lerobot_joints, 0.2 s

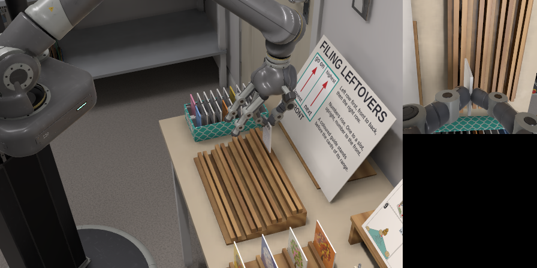R joints -69 58 -51 81 20 81 120, 543 381 1002, -7 -7 -99, -66 -74 10, 0, tips 0 -12 175, 30 100 174, 0 10 177, -30 100 174. Torso joints 857. Base. Camera 1039 -619 1946, -43 61 -67, 84 54 -5
{"j1.pos": -69.3, "j2.pos": 57.7, "j3.pos": -51.0, "j4.pos": 81.2, "j5.pos": 20.4, "j6.pos": 80.8, "j7.pos": 120.4, "grip.pos": 0, "thumb_x.pos": 0.0, "thumb_y.pos": -11.7, "thumb_z.pos": 175.2, "index_x.pos": 30.3, "index_y.pos": 99.7, "index_z.pos": 173.6, "middle_x.pos": 0.0, "middle_y.pos": 10.4, "middle_z.pos": 177.2, "ring_x.pos": -30.3, "ring_y.pos": 100.0, "ring_z.pos": 174.2, "t1.pos": 857.2, "forward.pos": 0.0, "left.pos": 0.0, "turn_left.pos": 0.0}

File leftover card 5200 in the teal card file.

{"j1.pos": -73.1, "j2.pos": 58.6, "j3.pos": -50.6, "j4.pos": 79.6, "j5.pos": 20.7, "j6.pos": 81.8, "j7.pos": 124.7, "grip.pos": 0, "thumb_x.pos": 0.0, "thumb_y.pos": -3.0, "thumb_z.pos": 171.4, "index_x.pos": 30.3, "index_y.pos": 94.7, "index_z.pos": 175.7, "middle_x.pos": 0.0, "middle_y.pos": -1.5, "middle_z.pos": 172.1, "ring_x.pos": -30.3, "ring_y.pos": 97.3, "ring_z.pos": 175.7, "t1.pos": 857.2, "forward.pos": 0.1, "left.pos": 0.0, "turn_left.pos": 0.0}
